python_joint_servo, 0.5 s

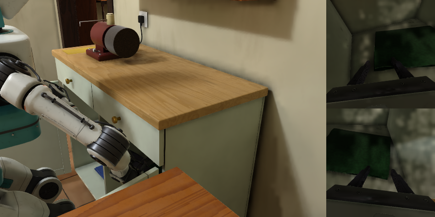R joints 51 49 -111 90 -5 -50 -62, 492 -335 420, 65 -16 -74, -25 -97 -1, 80. L joints 42 -7 -96 47 -9 -47 -85, 555 -85 420, 74 -14 -65, -19 -98 1, 80. Torso joints 151. Camera -40 -1062 1226, 52 75 -41, 82 -57 1
right.servo_j([0.893, 0.855, -1.929, 1.576, -0.080, -0.875, -1.075])
right.gripper.move(0.080)
left.servo_j([0.731, -0.125, -1.679, 0.820, -0.160, -0.818, -1.489])
left.gripper.move(0.080)
torso.move(0.151)

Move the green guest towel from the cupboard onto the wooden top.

right.servo_j([0.894, 0.847, -1.930, 1.571, -0.069, -0.885, -1.083])
right.gripper.move(0.070)
left.servo_j([0.731, -0.126, -1.679, 0.813, -0.151, -0.813, -1.497])
left.gripper.move(0.072)
